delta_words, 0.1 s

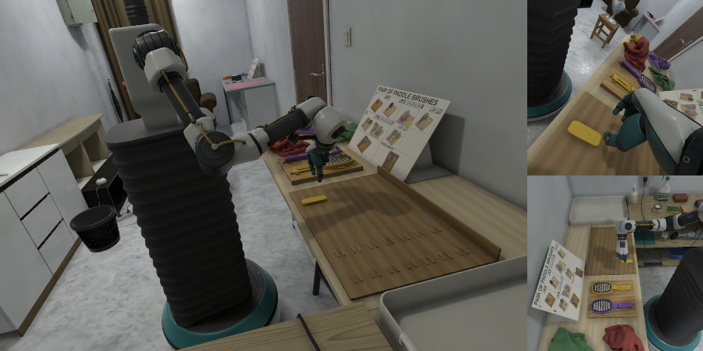R 115 431 872, 0 100 0, -19 0 98, 23, tips 15 20 124, 15 73 125, 6 43 74, -10 40 66, -21 39 59. Base. Camera 525, -6 42 90, 99 14 0

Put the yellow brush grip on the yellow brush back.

R left 14 down 22 near 26 tipaway 0 open 2t500499500i500502500m499500500r499500500l500500500 B500500500
